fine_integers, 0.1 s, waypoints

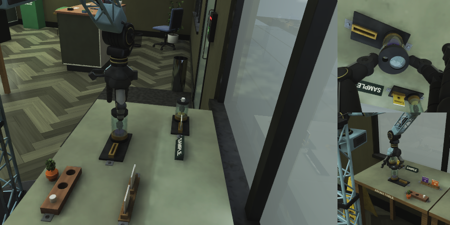R 508 -155 997, 0 1 -100, -11 99 1, 55, tips 0 -40 176, 30 99 175, 0 38 178, -30 99 175. Camera 521 -1028 1446, 18 87 -46, 98 -16 8
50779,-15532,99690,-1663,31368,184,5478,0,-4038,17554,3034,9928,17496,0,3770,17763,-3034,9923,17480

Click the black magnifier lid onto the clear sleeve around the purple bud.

50613,-15532,98992,-1569,31385,292,4020,0,-996,16678,3034,9902,17511,0,-646,16065,-3034,9884,17500
